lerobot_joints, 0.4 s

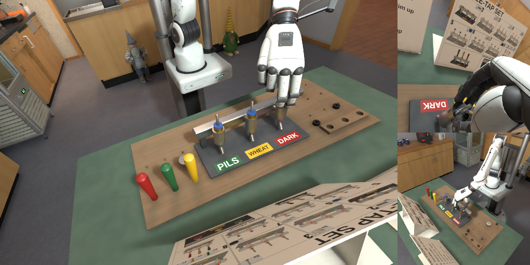R joints -20 12 106 -57 55 66, 647 105 152, 1 0 -100, 81 -58 1, 29, tips 16 40 176, 35 90 178, 9 90 178, -15 60 79, -31 59 72. Torso joints 462. Base. Camera 1019 -261 518, -69 16 -70, 36 92 -14
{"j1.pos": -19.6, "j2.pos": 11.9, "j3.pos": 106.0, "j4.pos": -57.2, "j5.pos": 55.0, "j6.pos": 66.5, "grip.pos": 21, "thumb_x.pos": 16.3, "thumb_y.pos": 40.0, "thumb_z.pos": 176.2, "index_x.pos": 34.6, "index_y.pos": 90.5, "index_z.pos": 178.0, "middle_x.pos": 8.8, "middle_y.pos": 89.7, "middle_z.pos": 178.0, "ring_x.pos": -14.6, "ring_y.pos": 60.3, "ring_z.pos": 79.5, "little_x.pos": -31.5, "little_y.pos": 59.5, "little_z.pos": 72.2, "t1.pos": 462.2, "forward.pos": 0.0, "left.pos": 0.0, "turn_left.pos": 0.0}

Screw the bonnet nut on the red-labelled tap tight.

{"j1.pos": -19.9, "j2.pos": 12.4, "j3.pos": 105.4, "j4.pos": -57.9, "j5.pos": 56.7, "j6.pos": 67.6, "grip.pos": 10, "thumb_x.pos": 30.5, "thumb_y.pos": 68.0, "thumb_z.pos": 167.1, "index_x.pos": 31.7, "index_y.pos": 77.2, "index_z.pos": 174.0, "middle_x.pos": 7.7, "middle_y.pos": 76.1, "middle_z.pos": 172.9, "ring_x.pos": -14.7, "ring_y.pos": 60.2, "ring_z.pos": 79.4, "little_x.pos": -30.5, "little_y.pos": 59.4, "little_z.pos": 72.6, "t1.pos": 462.3, "forward.pos": 0.0, "left.pos": 0.1, "turn_left.pos": 0.0}
